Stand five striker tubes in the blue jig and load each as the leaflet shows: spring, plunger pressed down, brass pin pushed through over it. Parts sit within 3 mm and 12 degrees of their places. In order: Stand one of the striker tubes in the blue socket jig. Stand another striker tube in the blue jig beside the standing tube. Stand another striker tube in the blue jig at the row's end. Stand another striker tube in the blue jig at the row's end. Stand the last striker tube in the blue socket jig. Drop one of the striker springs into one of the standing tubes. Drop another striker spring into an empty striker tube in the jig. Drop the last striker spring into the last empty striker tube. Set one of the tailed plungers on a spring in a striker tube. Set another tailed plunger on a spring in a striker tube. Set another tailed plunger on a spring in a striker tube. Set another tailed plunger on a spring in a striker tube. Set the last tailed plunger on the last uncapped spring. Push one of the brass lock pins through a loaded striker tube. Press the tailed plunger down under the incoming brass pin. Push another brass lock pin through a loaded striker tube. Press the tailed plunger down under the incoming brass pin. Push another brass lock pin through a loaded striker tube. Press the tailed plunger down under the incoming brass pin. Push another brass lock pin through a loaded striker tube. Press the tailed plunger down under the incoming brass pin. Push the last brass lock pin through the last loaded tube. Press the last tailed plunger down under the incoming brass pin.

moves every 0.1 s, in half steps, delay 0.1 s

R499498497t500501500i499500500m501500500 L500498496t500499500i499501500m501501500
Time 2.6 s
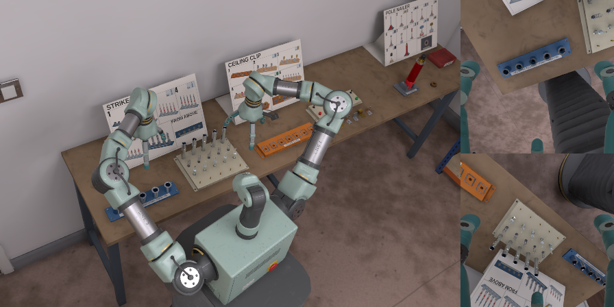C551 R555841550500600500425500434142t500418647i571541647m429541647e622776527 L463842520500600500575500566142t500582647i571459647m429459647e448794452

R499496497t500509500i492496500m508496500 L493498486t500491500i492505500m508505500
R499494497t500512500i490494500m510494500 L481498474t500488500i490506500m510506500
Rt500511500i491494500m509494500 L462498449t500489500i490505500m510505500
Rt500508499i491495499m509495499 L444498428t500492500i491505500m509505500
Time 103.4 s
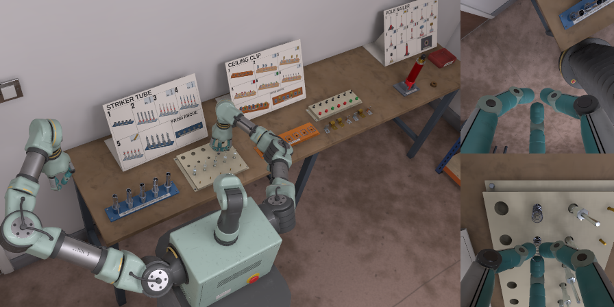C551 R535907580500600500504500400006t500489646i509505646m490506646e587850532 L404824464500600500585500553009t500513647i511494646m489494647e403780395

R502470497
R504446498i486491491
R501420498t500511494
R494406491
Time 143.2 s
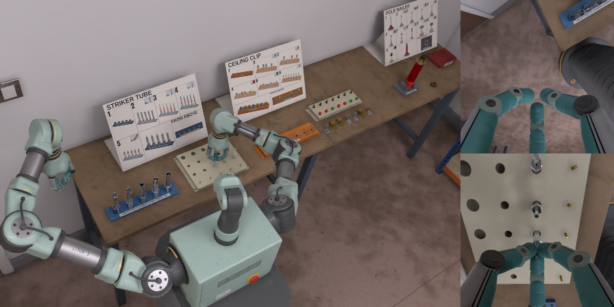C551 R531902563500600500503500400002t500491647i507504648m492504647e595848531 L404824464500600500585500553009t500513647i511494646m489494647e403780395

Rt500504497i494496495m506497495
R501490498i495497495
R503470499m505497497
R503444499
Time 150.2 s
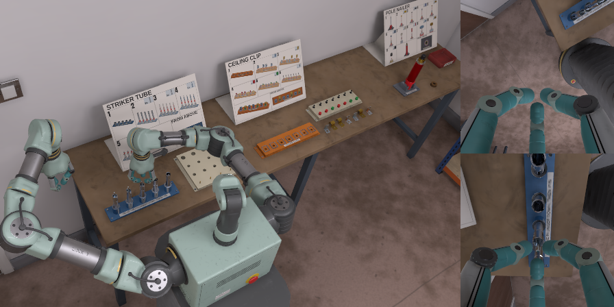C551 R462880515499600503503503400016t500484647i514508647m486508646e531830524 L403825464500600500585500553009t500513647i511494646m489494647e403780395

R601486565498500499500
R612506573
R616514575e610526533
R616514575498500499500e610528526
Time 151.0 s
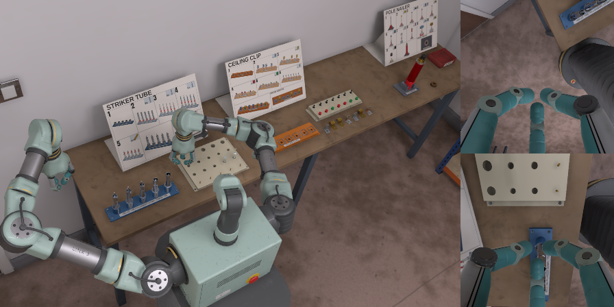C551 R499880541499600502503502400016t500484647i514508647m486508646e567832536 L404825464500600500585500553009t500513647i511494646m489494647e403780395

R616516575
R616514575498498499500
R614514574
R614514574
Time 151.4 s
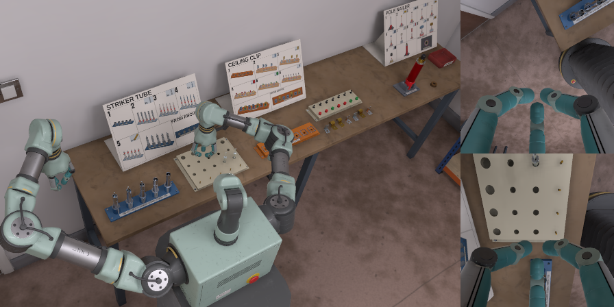C551 R520883554500600501504501400016t500484647i514508647m486508646e585835536 L404824464500600500585500553009t500513647i511494646m489494647e403780395

R611516572
R596530562
R576548549
R545562529500500500500
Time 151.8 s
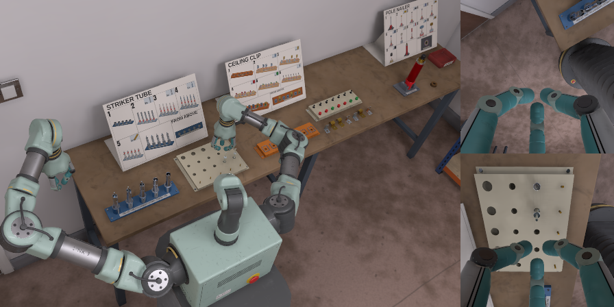C551 R538888567500600500504500400016t500484647i514508647m486508646e599837533 L404824464500600500585500553009t500513647i511494646m489494647e403780395

R523564512
R506558502
R501548498
R499530497
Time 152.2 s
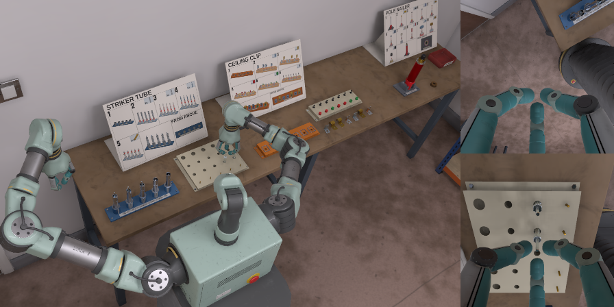C551 R542899570500600500504500400016t500484647i514508647m486508646e601844531 L404825465500600500585500553009t500513647i511494646m489494647e403780395

R502514497
hold
hold
R501496498
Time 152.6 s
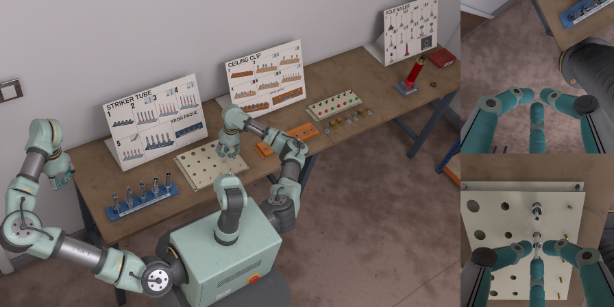C551 R542902570500600500504500400016t500484647i514508647m486508646e601846530 L404824464500600500585500553009t500513647i511494646m489494647e403780395

hold
hold
R499496497
R497496498
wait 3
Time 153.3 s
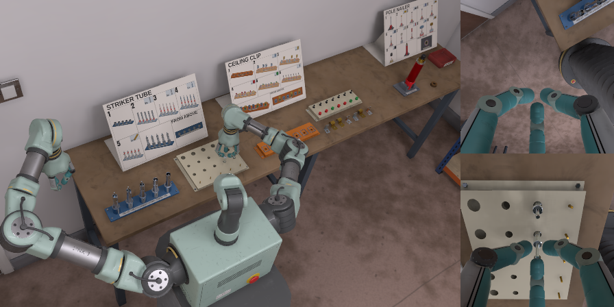C551 R542902570500600500504500400016t500484647i514508647m486508646e601846530 L404824464500600500585500553009t500513647i511494646m489494647e403780395

Rt500504500i497498500m503498500
Rt500505500i496498500m504498500
Rt500505500i496498500
Rt500505500i496497500m504498500
Rt500505500i496497500m504498500
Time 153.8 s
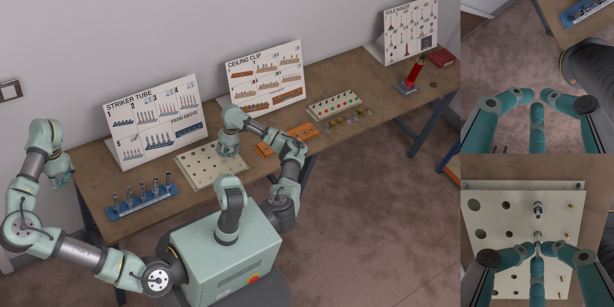C551 R542902570500600500504500400009t500489647i511506647m489506646e601846530 L404824464500600500585500553009t500513647i511494646m489494647e403780395

Rt500505500i496497500m504498500
R501494498t500504500i495497500m504498500
R501480498t500503498i496498497m503498498
R501460498t500504497i493496495m506496496
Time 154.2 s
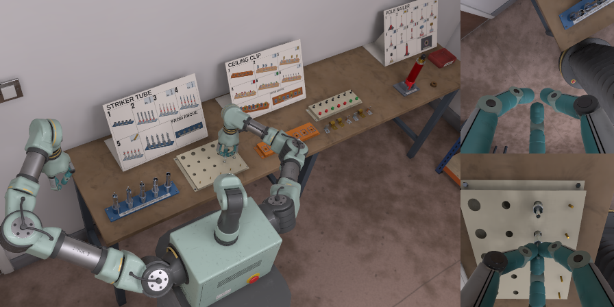C551 R542902570500600500504500400002t500493647i508504648m492505647e601846530 L404824464500600500585500553009t500513647i511494646m489494647e403780395

R501434498
R498414496i494497497
R484402487m505498497
R466402475
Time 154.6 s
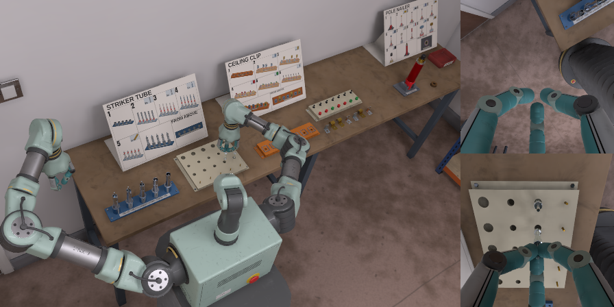C551 R542893570500600500504500400000t500493647i508504647m492504647e601841532 L404824465500600500585500553009t500513647i511494646m489494647e403780395

R440422456
R419444441e443470518
R404464431e430482516
R398472426e421482515
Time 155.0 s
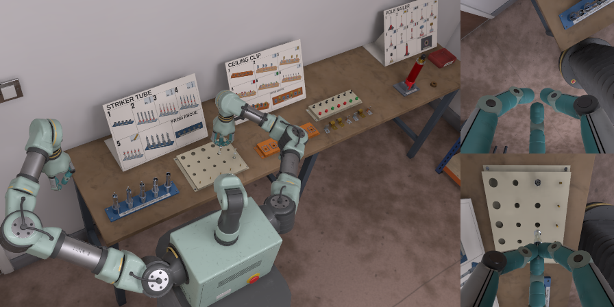C551 R533878564500600501504501400001t500493646i508504647m492504646e596832535 L404824464500600500585500553009t500513647i511494646m489494647e403780395

R396474425e413482513
R396474425
R398476426
R398476426
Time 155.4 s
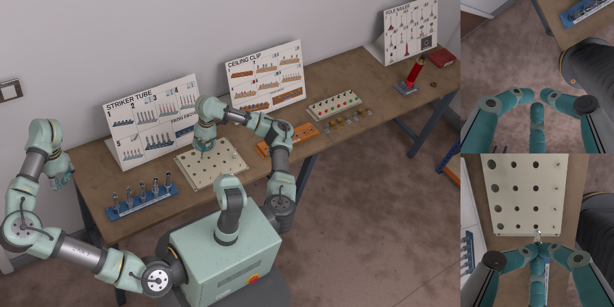C551 R514874551500600501504501400001t500493646i508504647m492504646e582829537 L404824464500600500585500553009t500513647i511494646m489494647e403780395

R398476426
R398478426
R398484426
R398490426e391496477
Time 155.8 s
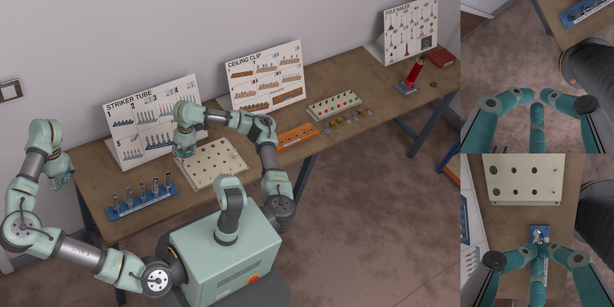C551 R495871538500600500504500400001t500493646i508504647m492504646e565824536 L404825464500600500585500553009t500513647i511494646m489494647e403780395

R404496431
R414500437
R436508451
R459512468
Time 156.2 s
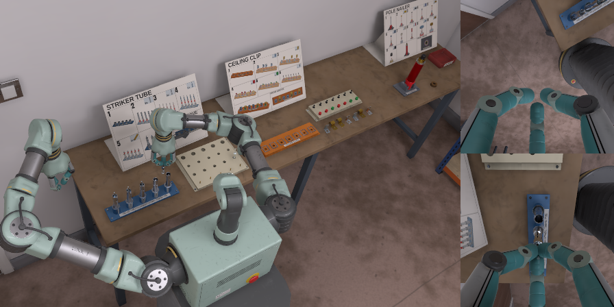C551 R478870526500600500504500400001t500493646i508504647m492504646e547822532 L403825464500600500585500553009t500513647i511494646m489494647e403780395

R482508484
hold
hold
hold
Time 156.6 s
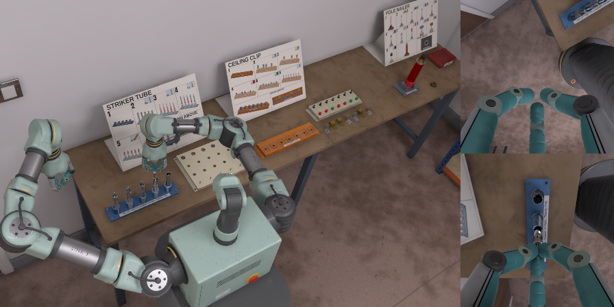C551 R472872521500600500504500400001t500493646i508504647m492504646e541823530 L404825464500600500585500553009t500513647i511494646m489494647e403780395

R503498499
hold
hold
hold
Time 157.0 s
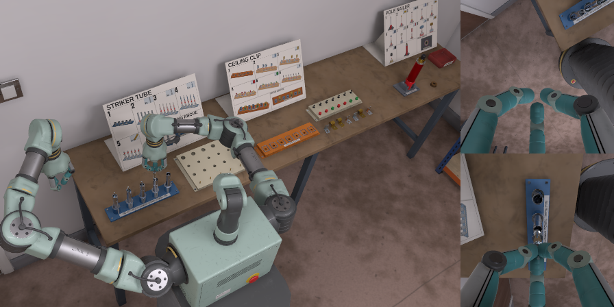C551 R472872521500600500504500400001t500493646i508504647m492504646e541823530 L404825464500600500585500553009t500513647i511494646m489494647e403780395

R506498499
hold
hold
hold
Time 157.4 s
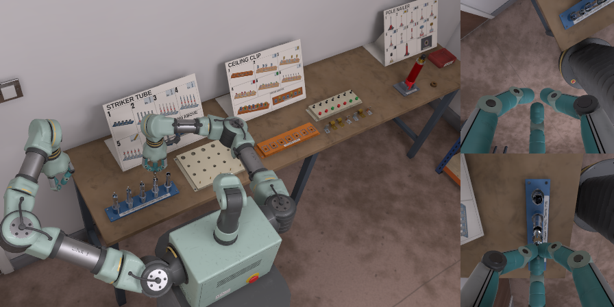C551 R472872521500600500504500400001t500493646i508504647m492504646e541823530 L404825464500600500585500553009t500513647i511494646m489494647e403780395

R502498501499500497500
R503500502498500496500
R502502501
R503506499
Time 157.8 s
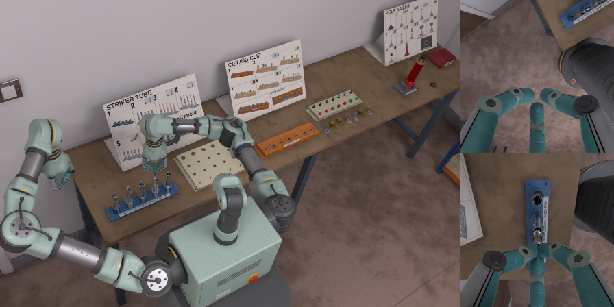C551 R472872522501600500504499400001t500493646i508504647m492504646e541823530 L404825464500600500585500553009t500513647i511494646m489494647e403780395

R504508498
R504510498
R503520499500500500500
R503534499
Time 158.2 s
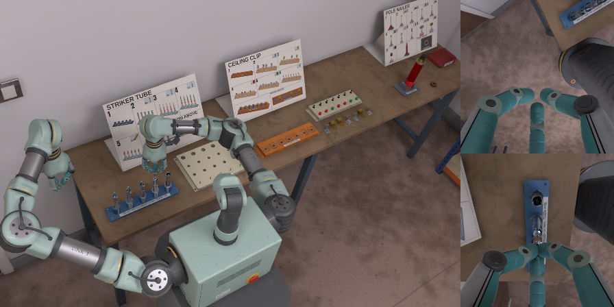C551 R472874522502600499504499400001t500493646i508504647m492504646e541824530 L404825464500600500585500553009t500513647i511494646m489494647e403780395

R503548499
R503552499
R504546498
R504536498
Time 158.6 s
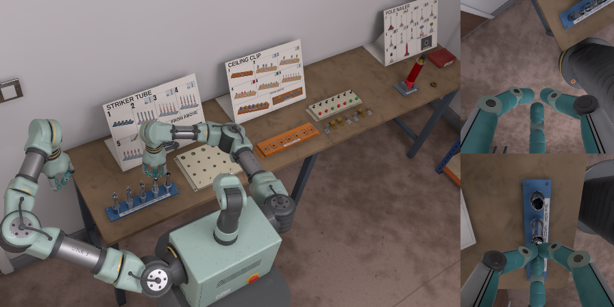C551 R472883522502600499504499400001t500493646i508504647m492504646e541830529 L403825464500600500585500553009t500513647i511494646m489494647e403780395

R504520498
hold
R503500499
hold
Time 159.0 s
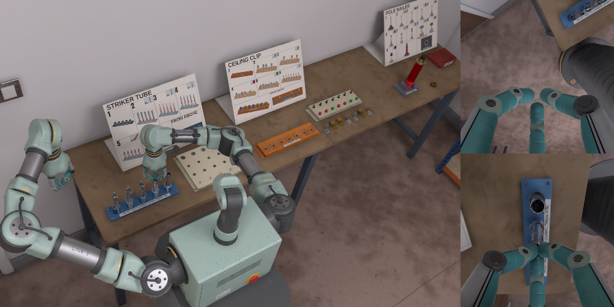C551 R472887522502600499504499400001t500493646i508504647m492504646e541834529 L404825464500600500585500553009t500513647i511494646m489494647e403780395

hold
Rt500502499i495498497m504499498
Rt500501499i498499499m502500499
Rt500499500i501500500m499500500
Rt500498500i502501500m498501500
Rt500497500i503502500m497501500
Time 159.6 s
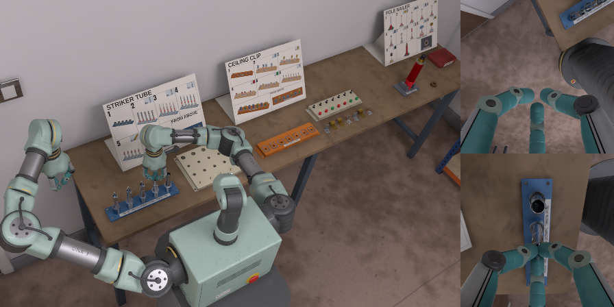C551 R472887522502600499504499400003t500492647i509505647m491505647e541834529 L404825464500600500585500553009t500513647i511494646m489494647e403780395

Rt500496500i504502500m496502500
Rt500494500i505503500m496502500
Rt500495500i503502500
hold
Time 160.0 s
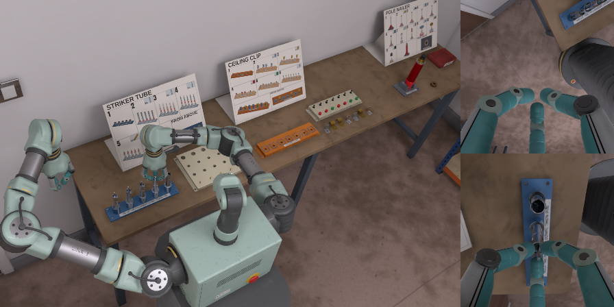C551 R472887522502600499504499400013t500487646i513507647m487507646e541834529 L404825464500600500585500553009t500513647i511494646m489494647e403780395

hold
R503494499t500499500
R503478499
R508460503
R526442515
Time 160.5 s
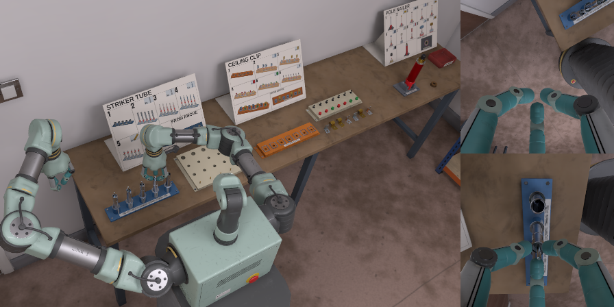C551 R472886522502600499504499400016t500484646i514508647m486507646e541834529 L404825464500600500585500553009t500513647i511494646m489494647e403780395

R550438530e539466521
R577458550
R599486564
R611504572
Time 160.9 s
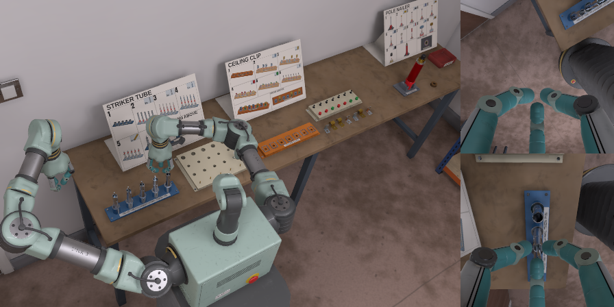C551 R479877526502600499504499400016t500484646i514508647m486507646e548828532 L403825464500600500585500553009t500513647i511494646m489494647e403780395

R614512574500500500500
R614514574
R614514574502500501500
R615514572e600526500
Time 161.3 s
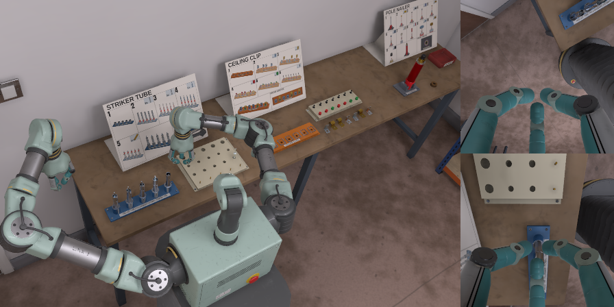C551 R498879540501600499504499400016t500484646i514508647m486507646e567830536 L404824464500600500585500553009t500513647i511494646m489494647e403780395

R614514571e591528495
R614514574
R614514574
R614514574
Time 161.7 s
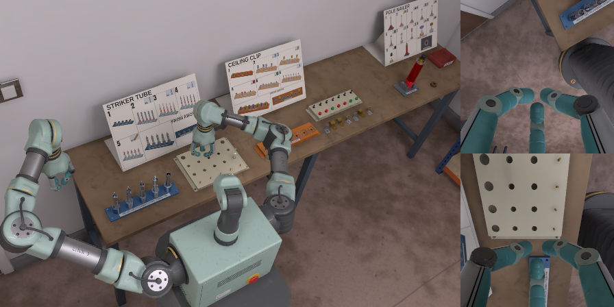C551 R518881553501600500504500400016t500484646i514508647m486507646e585834536 L404824464500600500585500553009t500513647i511494646m489494647e403780395

R612514573
R611512572502500501500
R609516571
R593532558
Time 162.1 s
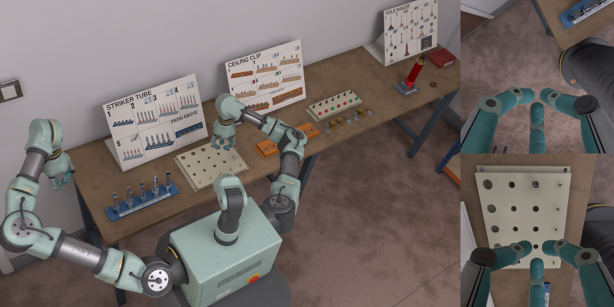C551 R538884567501600500504500400016t500484646i514508647m486507646e599836533 L404824464500600500585500553009t500513647i511494646m489494647e403780395

R573550545
R543562526
R521564511
R506558502
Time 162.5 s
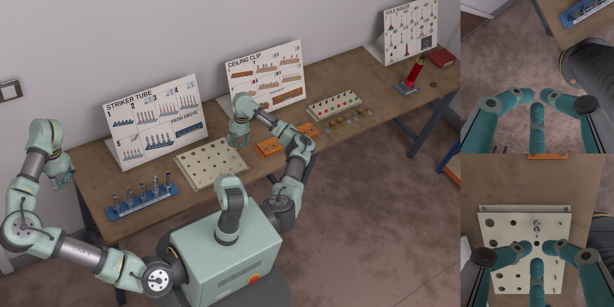C551 R552892576500600500504500400016t500484646i514508647m486507646e605840530 L404824464500600500585500553009t500513647i511494646m489494647e403780395

R501548498
R499528497
hold
hold
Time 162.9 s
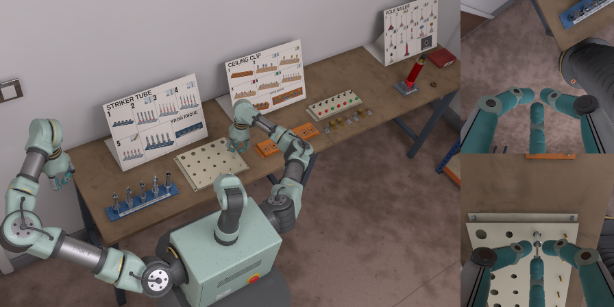C551 R553902577500600500504500400016t500484646i514508647m486507646e605845529 L404825465500600500585500553009t500513647i511494646m489494647e403780395

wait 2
R501498498
Rt500505500i495497500m504498500
hold
Rt500505500i495497500m504498500
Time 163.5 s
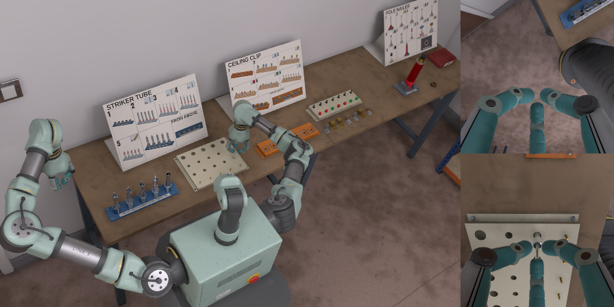C551 R553902577500600500504500400014t500485646i513507647m487507647e605846529 L404824464500600500585500553009t500513647i511494646m489494647e403780395

Rt500505500i495497499m505498500
Rt500505500i495497500m504498500
Rt500505500i495497500m505498500
R501488498t500502499i497498498m503498498
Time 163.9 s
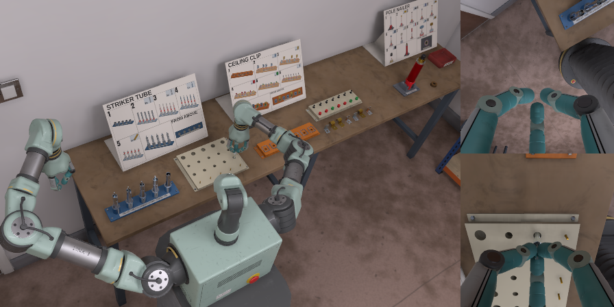C551 R553902577500600500504500400002t500491647i507504647m491505647e605846529 L404824464500600500585500553009t500513647i511494646m489494647e403780395

R503472499t500504497i494497495m507496495
R503448499
R501422498m506497496
R493406493m505497497
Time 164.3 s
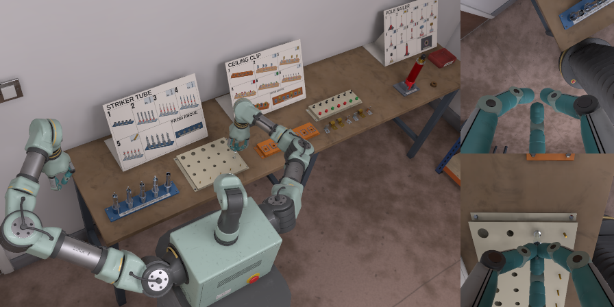C551 R553899577500600500504500400001t500492646i507504646m492504646e606844529 L404825465500600500585500553009t500513647i511494646m489494647e403780395

R480400482
R457412467
R430434450
R410456437
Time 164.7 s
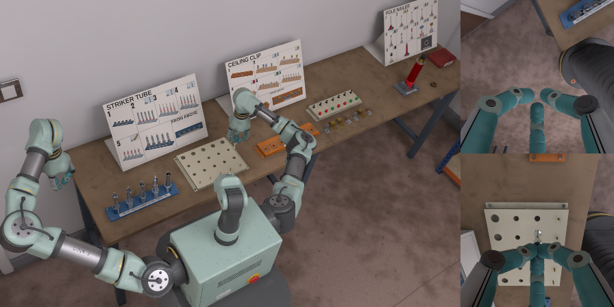C551 R550882574500600501504501400001t500492646i507504646m492505646e605835532 L404824464500600500585500553009t500513647i511494646m489494647e403780395

R400470430
R398474426
R396478425e425490516
R398478426e419488514
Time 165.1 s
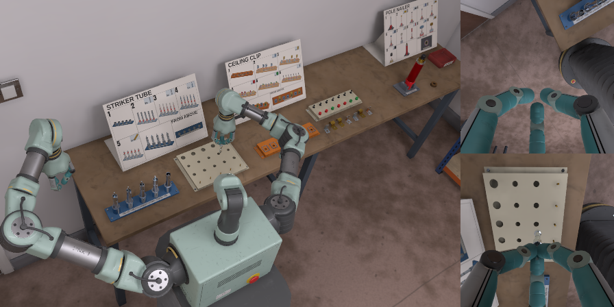C551 R533876563501600501504501400001t500492646i507504646m492505646e596830535 L404825465500600500585500553009t500513647i511494646m489494647e403780395

R398478426e414490511
R398476426
R398476426499500502500
R398480426
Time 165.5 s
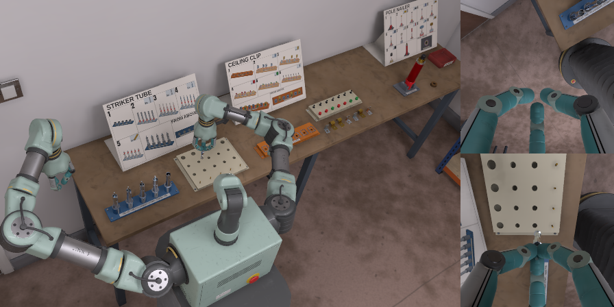C551 R514873550501600500504500400001t500492646i507504646m492505646e582827537 L404824464500600500585500553009t500513647i511494646m489494647e403780395

R398482426
R401488429
R409494434
R426500445
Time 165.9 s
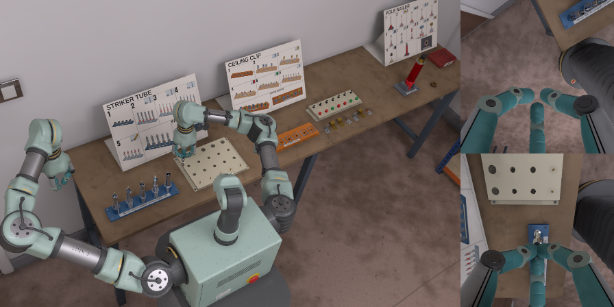C551 R496870537500600500504500400001t500492646i507504646m492505646e565823536 L404825464500600500585500553009t500513647i511494646m489494647e403780395

R450508460
R472512477
hold
hold
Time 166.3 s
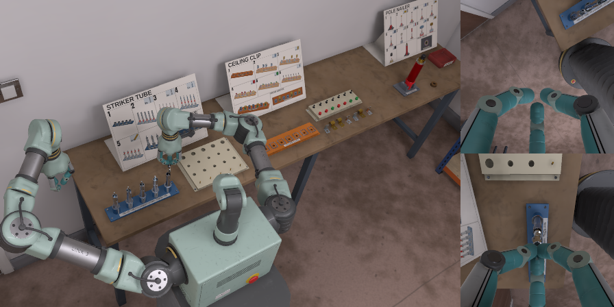C551 R484871529500600500504500400001t500492646i507504646m492505646e554823534 L403825464500600500585500553009t500513647i511494646m489494647e403780395

hold
hold
hold
R504498498502500501500
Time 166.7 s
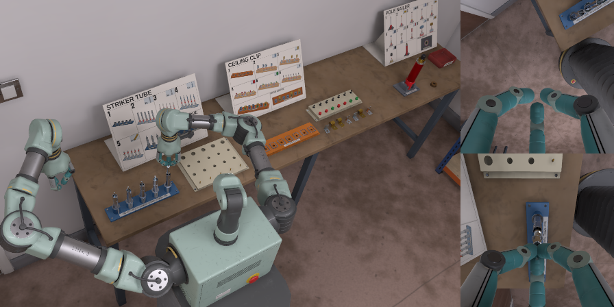C551 R484872529500600500504500400001t500492646i507504646m492505646e554824534 L404825464500600500585500553009t500513647i511494646m489494647e403780395

R506500499
R506502499
R504504500502500501500
R503506499
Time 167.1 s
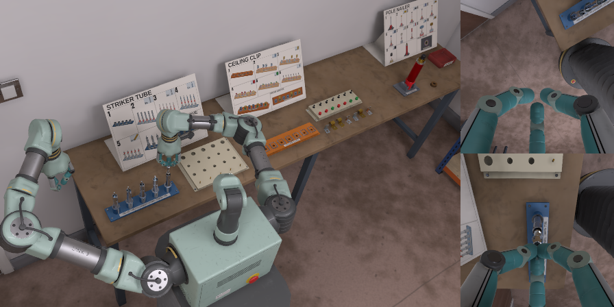C551 R484872529500600501504501400001t500492646i507504646m492505646e554824534 L404825464500600500585500553009t500513647i511494646m489494647e403780395

R503510499
R503522499e495528497
R504534498e498538496
R504548498e494548494
